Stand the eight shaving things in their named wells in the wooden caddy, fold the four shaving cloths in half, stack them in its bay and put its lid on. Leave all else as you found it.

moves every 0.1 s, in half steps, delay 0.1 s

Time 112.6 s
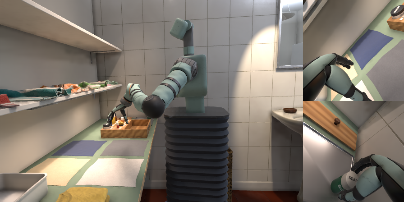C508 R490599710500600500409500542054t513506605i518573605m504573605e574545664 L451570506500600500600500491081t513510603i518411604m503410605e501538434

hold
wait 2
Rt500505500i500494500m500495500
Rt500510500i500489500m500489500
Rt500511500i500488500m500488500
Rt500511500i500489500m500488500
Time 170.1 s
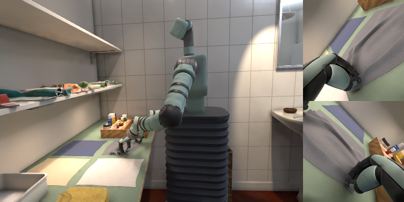C508 R475613543496600502407495537005t513533603i517549605m503550605e535570600 L459613500499600501596501471000t514464603i517454604m504454604e517547432

R501502503t500506498i500494498m500497499
Rt501515493i500488495m500493497
R501502503t503525487i499481491m501490496
R498502503t503526486i499483491m501491496
hold
Rm500491496
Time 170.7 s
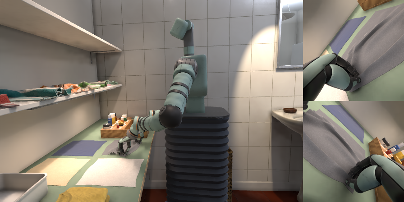C508 R475613543496600502407495537000t514535602i518547604m504548604e535570600 L459613500499600501596501471000t514464603i517454604m504454604e517547432

Ri499482491
hold
Rt503526486
Rm500491496
hold
Ri499481491
Rm501490496e484494507
Re457480520
R499502502t503526485e438468525
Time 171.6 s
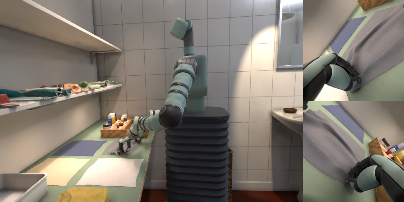C508 R475613543495600502407495537000t515535603i519547605m504548604e530568602 L459613500499600500596502471000t514464603i517454604m504454604e517547432

Ri497481490m500490495e431460521
Rt502527485e431456517
R501498503e446462511 L502496501
R501494503e471478507 L502492501500502500500
R498482503499498497500i498480490 L502482501500504500500
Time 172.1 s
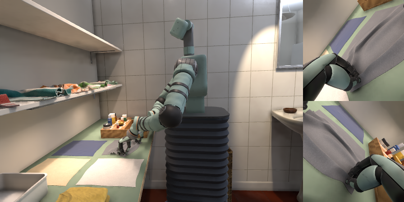C508 R475613543495600502407495537000t514535603i518547605m504547604e517560606 L459613500499600501596501471000t514464603i517454604m504454604e517547432

R500466504497496496500 L501466503500506500500
R498454503497496496500 L499454502
R494450503499496497500 L498448503500502500500i500519491
R490448506499496497500e482484511 L494448503t502474485
R487446507499496497500e475478511 L494446503500498500500
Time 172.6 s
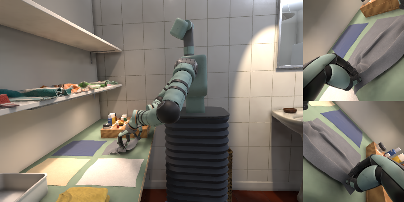C508 R473601544498600500406498533000t514535603i517547605m504547604e513556609 L458601500499600501595501467000t516464603i516454604m504457603e514541428

R487446507500496500500e482482508 L493446505500496500500
R487446507500496500500e487486507 L493446505500496500500i500520490
R489448508500494500500e488488505 L494444506498496499500
R489448508e488488505 L494444506498496499500t501474485
R486448508500496500500 L494446506500496500500
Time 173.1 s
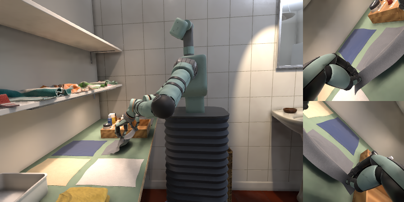C508 R469589545499600500404499529000t514535603i517547605m504547604e510553611 L456588501499600500596501471000t516463603i517454605m504457603e511537427

R485448506501496498500 L493446505500496500500
R487446507501496498500 L493446505499494497500m500506497
R489446508500496500500 L495446504
R489446508500494500500e479478504 L497446505500496500500
R492446507500494500500e468462512 L500446504500494500500
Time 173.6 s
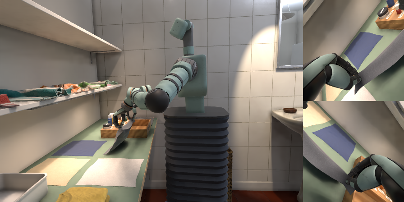C508 R465574547500600500403500525000t514535603i517547605m504547604e507550611 L453574502500600500597500475000t516463603i517454605m504457603e505531427

R492446507500494500500e464454514 L503444506500492500500
R493446508500494500500e465448517 L506446506500492500500
R496444507500494500500e469452515 L506446506500494500500
R496444507500492500500 L509444505500494500500
R496446507500492500500e481462510 L510446503498492499500
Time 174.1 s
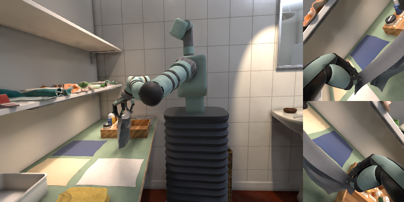C508 R462558548500600500402500518000t514535603i517547605m504547604e497536615 L454558503500600501598500482000t516463603i517454605m504457603e499522427

R499444506500492500500e475446516 L509446505498492499500
R499446506500492500500e474438518 L509448505500492500500
R498450508500494500500e477438517 L509452505500492500500
R499456506498494499500e483448514 L507456504500494500500
R500464504498494499500 L507464504500496500500
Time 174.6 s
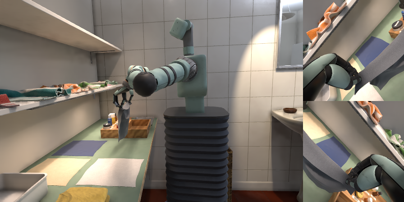C508 R461546550500600500401500512000t514535603i517547605m504547604e492523619 L456546504500600500599500489000t516463603i517454605m504457603e494514428

R500474504500496500500 L507474504
R501482503 L505482503500498500500
hold
R502494501 L502494501
hold
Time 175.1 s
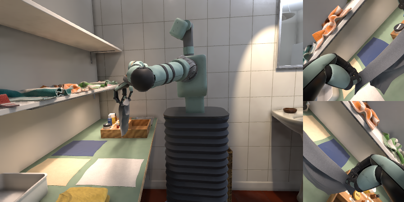C508 R461541550500600500400500509000t514535603i517547605m504547604e490518620 L457541504500600501600500491000t516463603i517454605m504457603e492510429

hold
hold
hold
hold
R504498505
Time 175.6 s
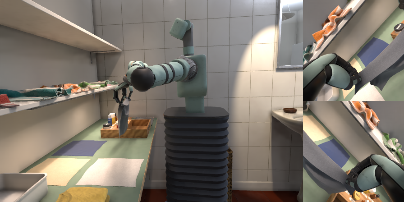C508 R461541550500600500400500509000t514535603i517547605m504547604e490517620 L456541504500600501600500491000t516463603i517454605m504457603e492509429

hold
hold
hold
hold
hold
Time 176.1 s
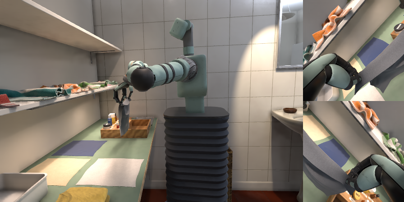C508 R461541550500600500400500509000t514535603i517547605m504547604e490518620 L456541504500600501600500491000t516463603i517454605m504457603e492509429

hold
hold
hold
hold
hold
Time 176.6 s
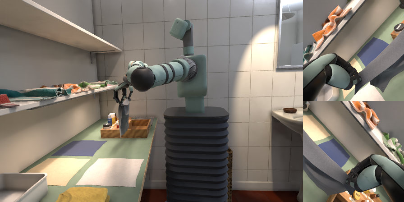C508 R461541550500600500400500509000t514535603i517547605m504547604e490517620 L456541504500600501600500491000t516463603i517454605m504457603e492509429

hold
hold
hold
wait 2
R505496507 L504498509
R507496516 L507498516
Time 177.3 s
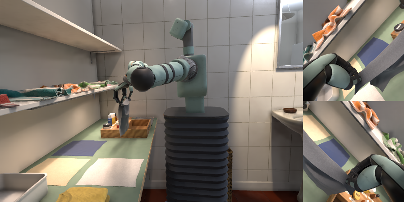C508 R461541550500600500400500509000t514535603i517547605m504547604e490517620 L456541504500600501600500491000t516463603i517454605m504457603e492509429

R511498529 L511496529
R516498541 L516496541
R517496551e518508542 L517496551
R520498555 L519496556
R521498557 L521496557
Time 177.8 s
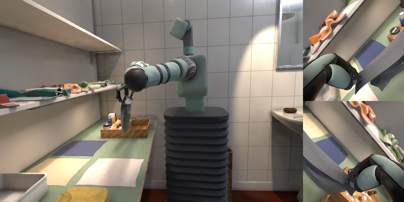C508 R464541559500600500400500509000t514535603i517547605m504547604e493518629 L459541513500600501600500491000t516463603i517454605m504457603e484510437

R519498556 L521496557
R520496555e530510549 L522496556
R522496556e534512546 L522496556
R521498557e537510548 L521496557
R519498556e540510547 L521496557
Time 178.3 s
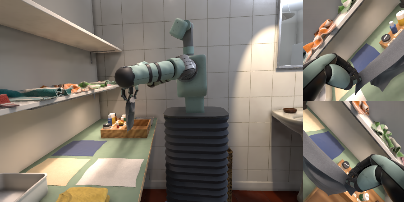C508 R468541575500600499400500509000t514535603i517547605m504547604e501520643 L464541528500600500600500491000t516463603i517454605m504457603e472507454

R520498555e543510547 L522496556
R520498555e546510544 L520496555500500500500
R520498555e549512543 L520496555e483466568
R520498555e553512541 L520498555
R520498555e555510537 L520496555
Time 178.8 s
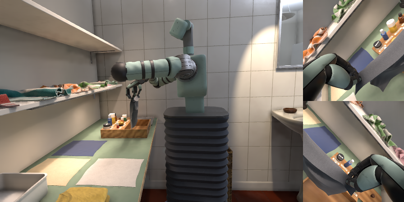C508 R474541592500600499400500509000t514535603i517547605m504547604e517524659 L469541546500600500600500491000t516463603i517454605m504457603e464498477

R518496554e557510537 L520496555e495464566
R518496554e559510533 L521498553
R520498555 L521496553
R521498553 L520496555
R519498552e559532513 L519496552
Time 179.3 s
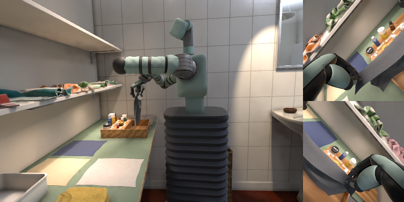C508 R478541606500600499400500509000t514535603i517547605m504547604e531525667 L474541560500600500600500491000t516463603i517454605m504457603e463492492

R519498552e556560494 L519496552
R519500552e556550494 L519498552
R520506550e560532499 L520506550
R519514547e562532496 L520514546
R519528536e558542487 L522528535
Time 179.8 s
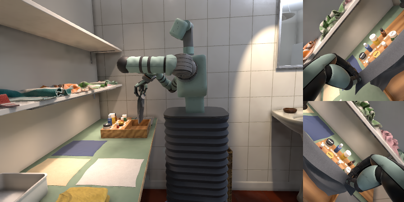C508 R483542622500600499400500509000t514535603i517547605m504547604e548536669 L478542576500600500600500491000t516463603i517454605m504457603e466491509

R521542521e553550475 L521540521
R517546507e546548471 L519544506e507524520
R514542499e536540472 L515542497e506510515
R512536495e529534473 L512536495
R509526496e523528476 L509526496
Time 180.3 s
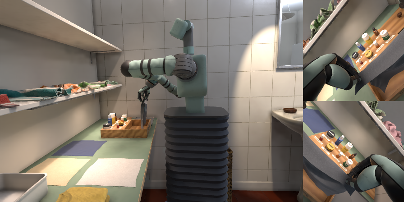C508 R488554628500600499400500509000t514535603i517547605m504547604e564550661 L484554581500600500600500491000t516463603i517454605m504457603e469498517

R506516497e514518483 L508516498
R506510497e509512489 L506510497
R504502497e503506495
Re501500498
hold
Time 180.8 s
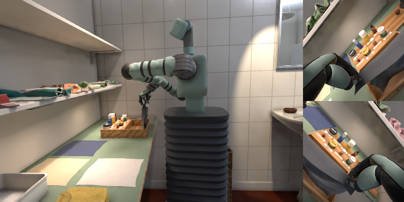C508 R489558628500600500400500509000t514535603i517547605m504547604e566553659 L485558581500600500600500491000t516463603i517454605m504457603e469500517

hold
hold
hold
hold
L503498495
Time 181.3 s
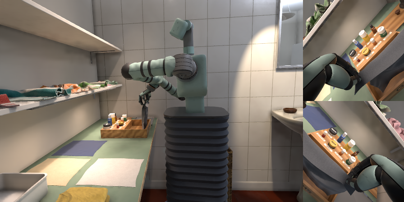C508 R489558628500600500400500509000t514535603i517547605m504547604e566552659 L485558581500600500600500491000t516463603i517454605m504457603e469500517

hold
hold
hold
hold
hold
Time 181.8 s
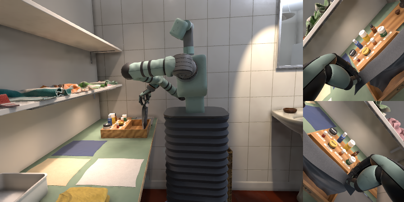C508 R489558628500600500400500509000t514535603i517547605m504547604e566552659 L485558581500600500600500491000t516463603i517454605m504457603e469500517

hold
R502500497 L502500497
R504502497 L505502496
R504500497 L507508495
L510512494
L507508495
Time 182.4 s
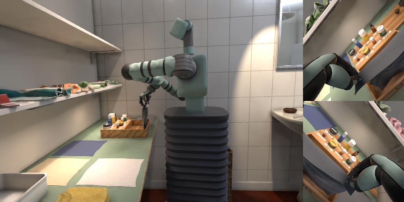C508 R489559628500600500400500509000t514535603i517547605m504547604e567553658 L486560580500600500600500491000t516463603i517454605m504457603e469500517

hold
hold
hold
hold
hold
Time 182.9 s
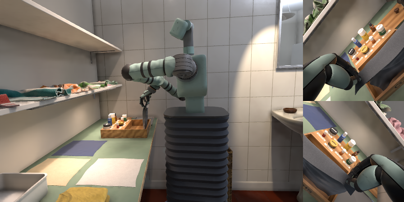C508 R489559628500600500400500509000t514535603i517547605m504547604e567553658 L486561580500600500600500491000t516463603i517454605m504457603e469501518

R501496494e493508492
R499496493e491510491
Re496504495
hold
hold
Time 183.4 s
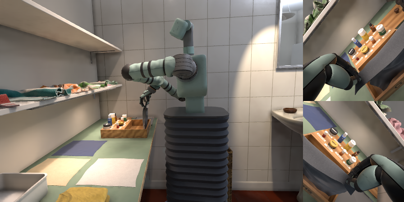C508 R489559627500600500400500509000t514535603i517547605m504547604e566554657 L486561580500600500600500491000t516463603i517454605m504457603e469501518

hold
hold
hold
hold
R502498497501500498500
R504500497499500497500 L501498498499500497500
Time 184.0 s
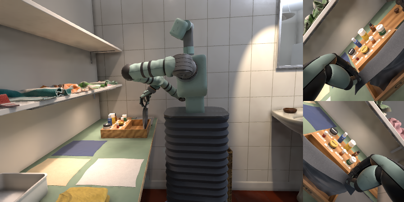C508 R489559627501600500400501509000t514535603i517547605m504547604e566554657 L486561580500600500600500491000t516463603i517454605m504457603e469501518

R505500496498500495500 L501498498498500495500
R503502495499500493500 L502500497499500493500
R503504495500500491500 L500500496500500491500
R502506497500500491500 L499500497500500491500
R497510496499500493500 L495506497499500493500
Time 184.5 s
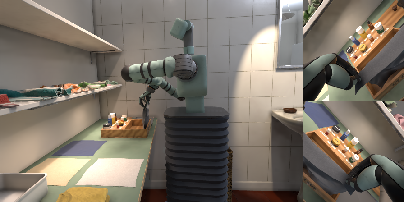C508 R490561627507600499401507509000t514535603i517547605m504547604e564552659 L486561580507600499599493491000t516463603i517454605m504457603e469503516

R490514497499498493500 L488512498498500495500
R485516498 L484514500
R482516499500500500500 L482514499
R482514499 L482516499
R482516499501500503500e496520479 L484516500502500501500
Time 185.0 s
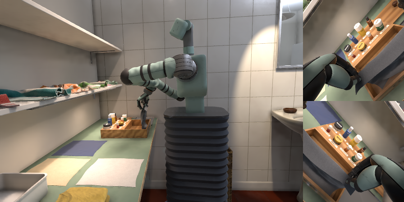C508 R485566627511599499401511509000t514535603i517547605m504547604e561554657 L481566581510599499599490491000t516463603i517454605m504457603e468508513

R484516500e497522477 L484516500
R485516498501500503500e496516482 L482516499501500503500
R482516499 L482518499
R482516499501500503500 L482518499501500503500
R482516499 L482516499
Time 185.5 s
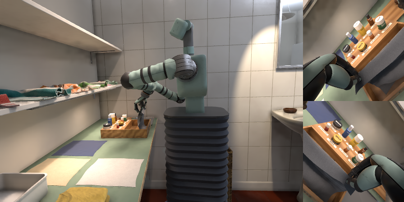C508 R481571627509600499401509509000t514535603i517547605m504547604e560558653 L476571581509600499599491491000t516463603i517454605m504457603e468513511

R482516499501500503500 L484516500501500503500
R482516499 L484516500
R484514500500500504500 L482516499501500503500
R484514500 L482516499503500504500
R482516499501500503500 L482516499503500504500
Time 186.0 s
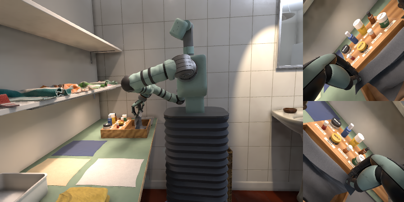C508 R475577628507600499401507509000t514535603i517547605m504547604e559560650 L471577582507600499599493491000t516463603i517454605m504457603e469517510

R482516499 L482518499501500503500
R482516499501500503500 L482518499501500503500
R482516499 L484516500
R484516500501500503500 L484516500501500503500
R484516500 L483516497
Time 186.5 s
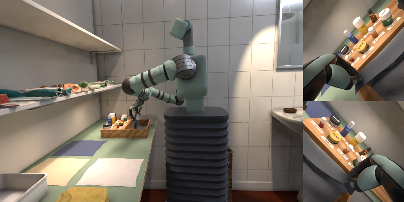C508 R469583628505600500400505509000t514535603i517547605m504547604e557562647 L465583582505600500599495491000t516463603i517454605m504457603e470521509

R484516500501500503500 L483516497501500503500
R482516499 L482516499
R482516499501502503500 L482516499501500503500
R482516499500500504500 L482516499
R482516499 L482516499501500503500
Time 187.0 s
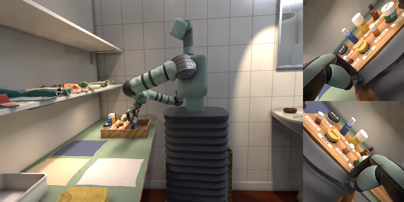C508 R464588629503600500400503509000t514535603i517547605m504547604e555562646 L460588582503600500600497491000t516463603i517454605m504457603e471523509

R484514500501500503500 L482516499500500504500
R484514500 L484516500
R484514500501500503500 L484516500501500503500
R485512498 L487514499
R488510498501500503500 L489510499
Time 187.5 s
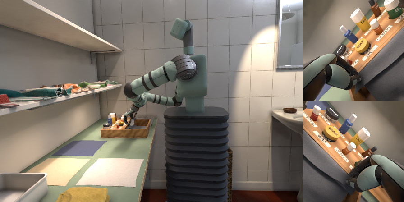C508 R458593629501600500400501509000t514535603i517547605m504547604e552563644 L454594583501600500600499491000t516463603i517454605m504457603e472526510

R491508500 L491506500501500503500
R497504498 L494504499
R498500499
L501498498
hold
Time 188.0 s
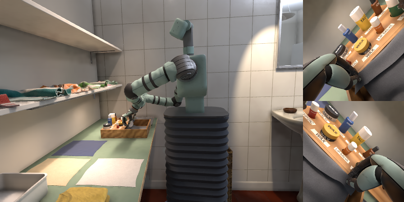C508 R457595629500600500400500509000t514535603i517547605m504547604e551563644 L453595583500600500600500491000t516463603i517454605m504457603e473527510

hold
R504498497 L504498497
R506500497 L505500498501500498500
R510500499499500497500 L510500499499500497500
R516502500500500496500 L514502499500500496500
R518504501501500494500 L519504499500500496500
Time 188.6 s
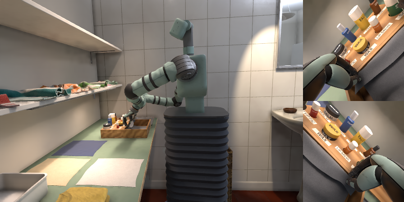C508 R458596629501600500400501509000t514535603i517547605m504547604e552563644 L454596583502600500600498491000t516463603i517454605m504457603e473527510

R519504499499500493500 L521504500498500495500
R521504500498500495500 L521504500499500493500
R521506500499500493500 L521506500499500493500
R522506498499500493500 L521506500499500493500
R521506500499500493500 L519506499499500493500
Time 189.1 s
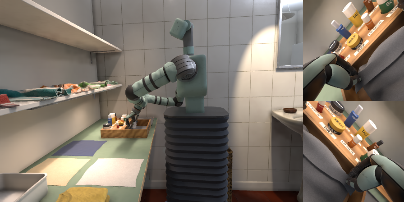C508 R464598630508600499401508509000t514535603i517547605m504547604e554563644 L460598584508600499599492491000t516463603i517454605m504457603e474529511

R518506501499500493500 L519506499500500496500
R519508499 L519508499500500496500
R521508500500500496500 L521508500498500495500
R520508502499500493500 L520508502498500495500
R518508501 L518510501500500496500t501474485
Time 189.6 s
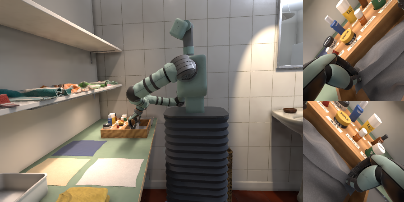C508 R469601631514599499401514509000t514535603i517547605m504547604e558563645 L465601585514599498599486491000t516463603i517454605m504457603e476532512

R518508501500500496500 L519510499500500496500i499521489
R518510501 L519510499
R516512500 L516510500501500498500
R514512499 L516512500
R513510498 L514512499501500503500
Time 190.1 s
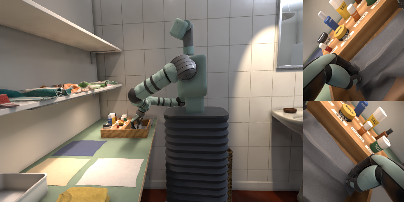C508 R473605631516599499402516509000t514535603i517547605m504547604e561564645 L469605585516599498598484491000t517462603i518454605m504458602e477534513

R511508497501500503500 L510508499
R508506498 L506506497501500503500
R505504498501500503500 L504504497
L504500497
hold
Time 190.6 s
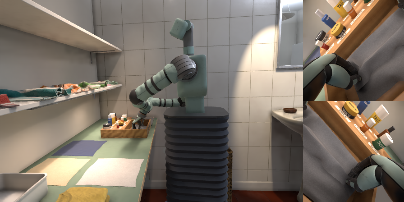C508 R475607631514599499401514509000t514535603i517547605m504547604e564564645 L471608585514599499599485491000t517462603i518454605m504458602e479536513

L501498498
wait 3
L501496498
R502494497 L502494497
R502490497499500497500 L502490497
R502486497 L502486497499500497500
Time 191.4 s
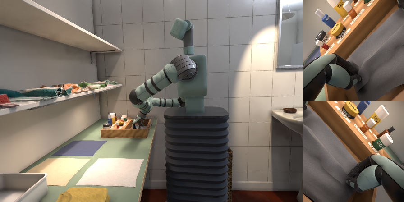C508 R475607631514599499401514509000t514535603i517547605m504547604e564564645 L471607585514599499599486491000t517462603i518454605m504458602e479536513

R502482497500500496500 L502482497500500496500
R502482497500500496500 L502482497500500496500
R503482495500500496500 L503482495500500496500e491486500
R505482496500500496500 L506482494499500497500
R506482497499500497500 L506484497499500497500
